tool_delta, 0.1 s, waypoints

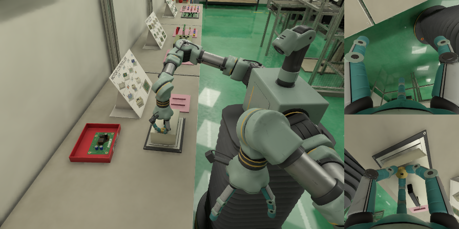R -33 716 813, 0 100 0, -49 0 87, 20, tips 0 -18 145, 17 8 145, -15 10 146. L 177 512 315, 0 100 0, -5 0 100, 142, tips 0 82 147, 71 -41 147, -71 -41 147. Base. Camera 823, 1 61 79, 100 -1 0

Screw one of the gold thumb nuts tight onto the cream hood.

R501500499500500592486t500520489i474487483m525483482 L500500500500500500500 B500500500
